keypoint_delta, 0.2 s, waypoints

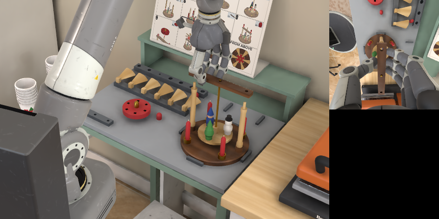R 136 840 1326, 4 100 4, 60 -5 80, 19, tips 0 -29 176, 30 13 178, 0 14 178, -30 15 177. Camera 1095, 1 59 81, 100 -2 0

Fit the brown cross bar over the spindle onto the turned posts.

R501516499507499514490500491t500511497i500495498m500495498r500496498
